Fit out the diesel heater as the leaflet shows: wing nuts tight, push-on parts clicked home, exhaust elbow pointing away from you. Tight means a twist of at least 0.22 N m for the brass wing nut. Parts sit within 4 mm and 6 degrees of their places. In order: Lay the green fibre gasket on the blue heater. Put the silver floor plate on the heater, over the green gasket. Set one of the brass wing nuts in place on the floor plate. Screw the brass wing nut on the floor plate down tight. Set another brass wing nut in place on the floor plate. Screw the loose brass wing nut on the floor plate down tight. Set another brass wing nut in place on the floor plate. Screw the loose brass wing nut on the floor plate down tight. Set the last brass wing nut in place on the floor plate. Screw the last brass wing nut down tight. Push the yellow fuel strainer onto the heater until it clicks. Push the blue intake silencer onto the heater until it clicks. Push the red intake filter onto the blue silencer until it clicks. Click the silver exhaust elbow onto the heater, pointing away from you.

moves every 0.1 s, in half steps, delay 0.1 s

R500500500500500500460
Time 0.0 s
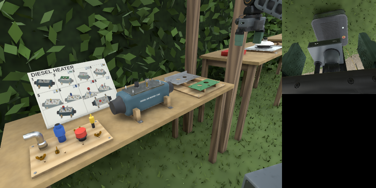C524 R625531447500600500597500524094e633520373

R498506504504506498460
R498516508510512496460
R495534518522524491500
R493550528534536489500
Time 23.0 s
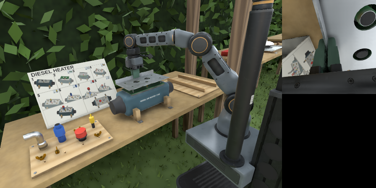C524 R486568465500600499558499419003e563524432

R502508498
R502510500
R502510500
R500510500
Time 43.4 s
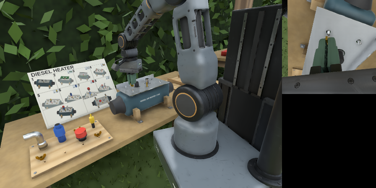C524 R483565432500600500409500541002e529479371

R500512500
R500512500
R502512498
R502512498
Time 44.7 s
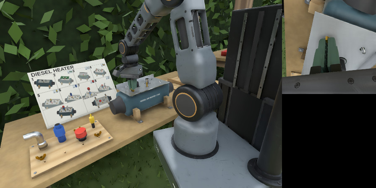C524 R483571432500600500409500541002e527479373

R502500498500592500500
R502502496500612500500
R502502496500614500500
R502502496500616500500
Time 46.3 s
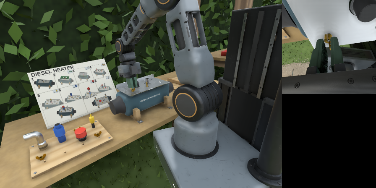C524 R483568430514597480582500558010e521482381

R523490517459498471500
R525494517467500477500
R518496511477500483500
R510498506488500490500
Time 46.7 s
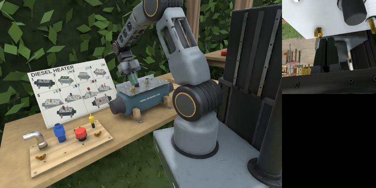C524 R487566433531584456581500558000e515488393

hold
hold
hold
R508510488
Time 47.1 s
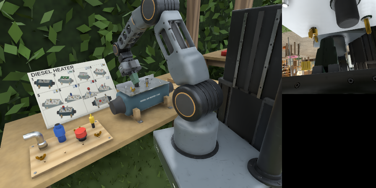C524 R488566433533582453581500558000e514489394

R513520476
R511516462
R501506456
R485500462
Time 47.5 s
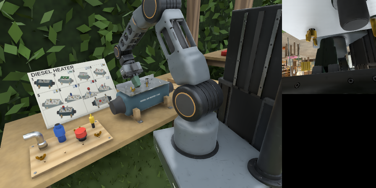C524 R490569428533582453581500558000e516487390

R471498475
R460500485
R456500495
R464500509
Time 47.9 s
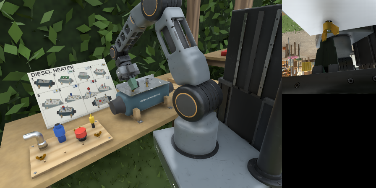C524 R484568423534582454581500558000e513487389

R477502523
R491502536
R501502542
R515502536
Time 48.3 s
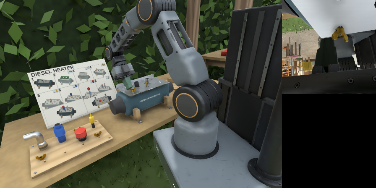C524 R479568428534582453581500558000e510490393

R527500525
R537500517
R544500513
R538502495
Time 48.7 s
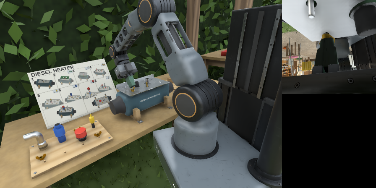C524 R485568433533582453582500558000e513490394

R523502479
R513502464
R505502454
R489502460
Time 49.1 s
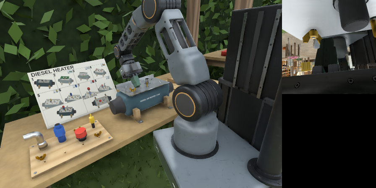C524 R490568428533582453581500558000e516487390

R473500473
R460500485
R456500493
R462502509
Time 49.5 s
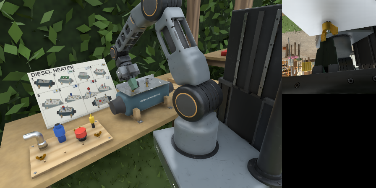C524 R484568423534582454581500558000e513487389

R477502523
R489502536
R501502542
R515502536
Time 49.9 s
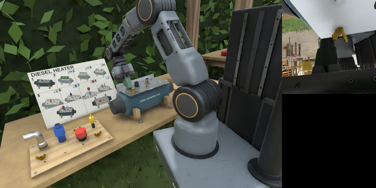C524 R479569428534582453581500558000e510491394

R527500523
R537500517
R544500513
R538502495
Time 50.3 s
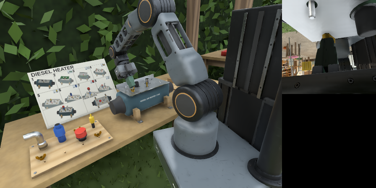C524 R485569433533582453582500558000e513490394

R523500479
R513502464
R505502454
R489504458
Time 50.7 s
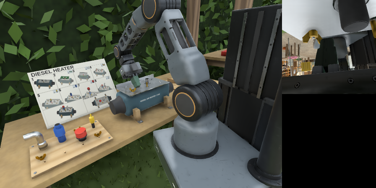C524 R489569428533582453581500558000e516487390

R473500473
R460500485
R456500493
R462500509
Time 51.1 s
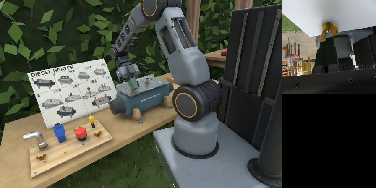C524 R484569423533582454581500558000e513488389

R477502523
R491502536
R501502542
R513502536
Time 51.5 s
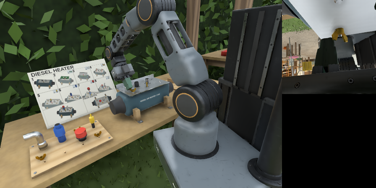C524 R480569428533582453581500558000e510491394

R525500525
R539500517
R544500511
R538502495
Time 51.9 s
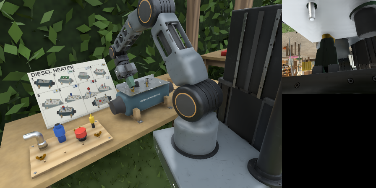C524 R485569433533582453582500558000e513490394

R523502481
R513502466
R505502454
R491504458
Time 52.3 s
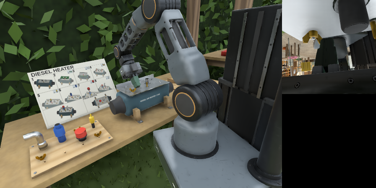C524 R489569428533582453581500558000e516487390

R473500473
R460500485
R454500493
R462502507
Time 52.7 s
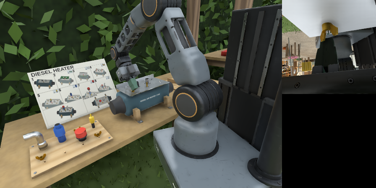C524 R484569423533582454581500558000e513488389

R477502521
R491502536
R499500542
R503490530
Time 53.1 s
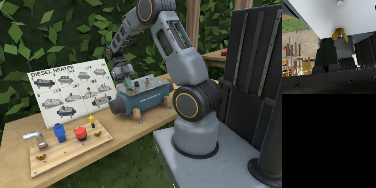C524 R479569428534582453581500558000e510491394

R502482510504500502514
R504488502518502511500
R506502500533502523500
R510508500545504533500
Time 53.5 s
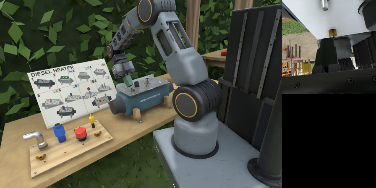C524 R480567431528587460582499557000e515487389

R510508500551504534500
R510506502549504533500
R508506502541502529500
R504502502525502517500
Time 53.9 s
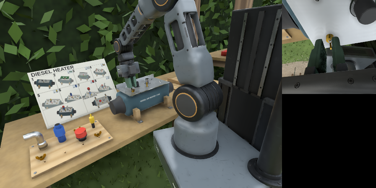C524 R482569431505600493583500555014e526480374

R500500500510500508500
R498500500502500502500
hold
R500500500
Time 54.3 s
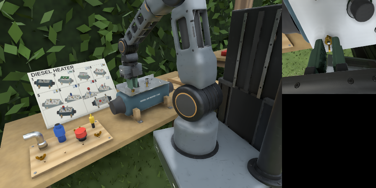C524 R483569431500600500584500555014e528479372

R498508500
R498514498500504500496
R498514498500510500500
R500510500500522500500
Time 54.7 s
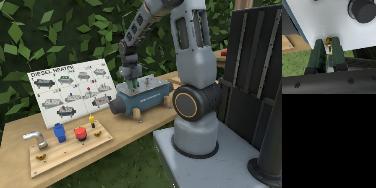C524 R482571431500600500586500552014e527479373

R500506500500556498500
R500502500500588498500
R500500500500588500500
R500500500500572500500
